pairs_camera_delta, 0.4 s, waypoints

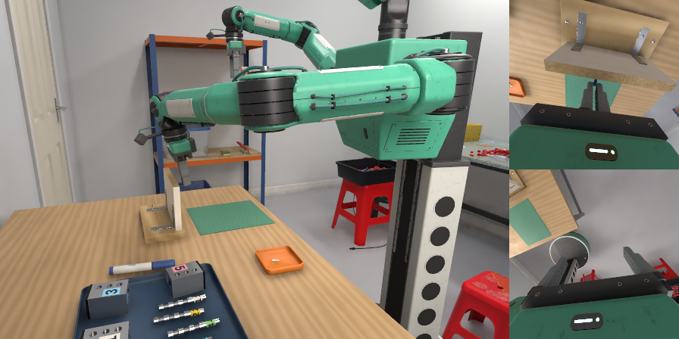R -79 -369 1301, -1 96 26, -17 -26 95, 110. L -192 31 930, 15 93 33, -38 -25 89, 6. Base. Camera 406, 1 -96 -26

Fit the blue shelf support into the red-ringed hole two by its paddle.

R: position x=+0 y=+0 z=+1 | L: position x=-4 y=+0 z=+0 rotation rx=-0.1 ry=+0.1 rz=+0.1 grip=-2 | base forward=+0 left=+0 turn_left=+0.0
